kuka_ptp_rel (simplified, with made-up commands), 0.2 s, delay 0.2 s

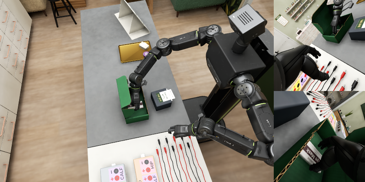R joints 73 15 -86 56 101 -48 -65, 629 2 33, 25 0 -97, 1 100 0, 61, tips 13 2 105, 20 76 105, 5 76 106, -9 34 55, -18 33 50. L joints 38 89 -40 132 68 -50 29, 441 293 171, 8 -3 -100, -94 34 -9, 60, tips 12 -3 104, 20 -76 105, 5 -75 105, -8 -34 56, -18 -33 50. Torso joints 692. Base. Camera 679 547 1156, -6 -50 -86, -98 20 -4

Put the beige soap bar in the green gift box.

R: PTP_REL {A1 1.31, A2 10.10, A3 -0.62, A4 13.25, A5 -3.79, A6 3.96, A7 13.86}
R: GRIP(80.6)
R: SET_thumb({thumb_x 0.0, thumb_y -7.6, thumb_z -1.0})
R: SET_index({index_x 0.0, index_y 6.0, index_z 0.0})
R: SET_middle({middle_x 0.0, middle_y 8.7, middle_z 0.0})
L: PTP_REL {A1 0.06, A2 -0.13, A3 0.06, A4 0.08, A5 -0.10, A6 -0.22, A7 0.12}
L: GRIP(60.1)
